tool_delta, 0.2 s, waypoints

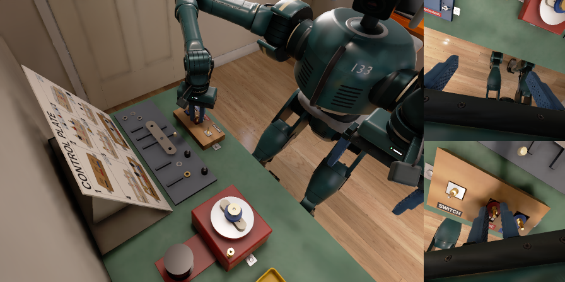R -19 637 608, 0 100 0, -97 -1 23, 20. L 276 383 230, 0 100 0, -67 0 74, 110. Base. Camera 678, 4 78 63, 100 -5 0

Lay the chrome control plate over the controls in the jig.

R501501483500500531526
